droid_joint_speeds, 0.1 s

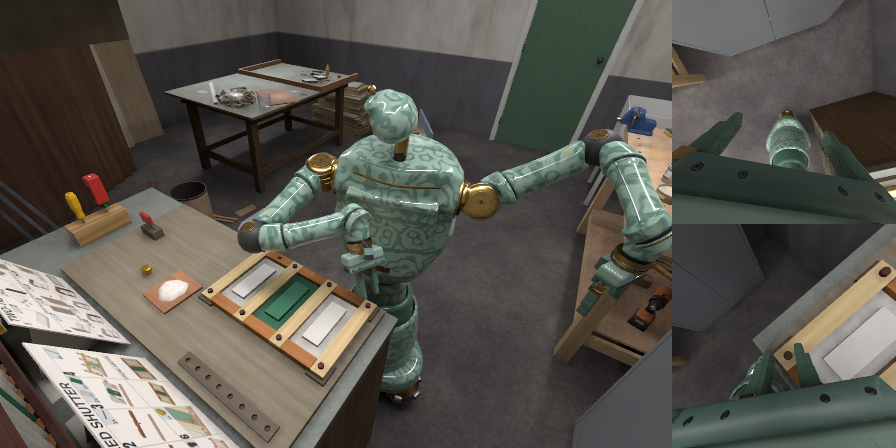R joints 83 23 -80 140 92 -112 102, 347 4 108, 34 36 -87, 72 -69 -1, 28. L joints 41 131 -39 113 149 -91 67, 283 538 217, 0 0 -100, 70 -71 0, 110. Torso joints 284. Base. Camera 978 119 827, -75 -26 -61, -34 94 1

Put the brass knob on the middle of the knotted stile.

[0.00, 0.03, 0.00, 0.03, 0.00, 0.00, 0.01, 0.74, 0.02, 0.03, 0.00, 0.04, 0.01, 0.00, 0.01, 0.00, 0.000, -0.011, -0.022, 0.00]
